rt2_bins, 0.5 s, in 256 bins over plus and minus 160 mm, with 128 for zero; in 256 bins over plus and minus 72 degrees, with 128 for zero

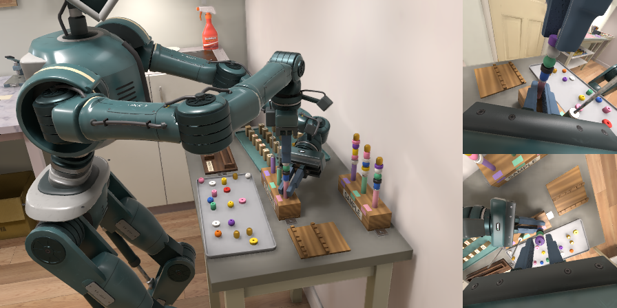R 485 -88 962, 0 0 -100, -5 -100 0, 25. L 485 -88 865, -44 -83 -34, -88 47 0, 11. Base. Camera 423 -1051 1478, -6 88 -47, 100 4 -6

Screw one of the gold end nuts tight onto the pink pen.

0 115 130 128 128 128 126 192 128 128 128 128 128 128 254 128 128 128
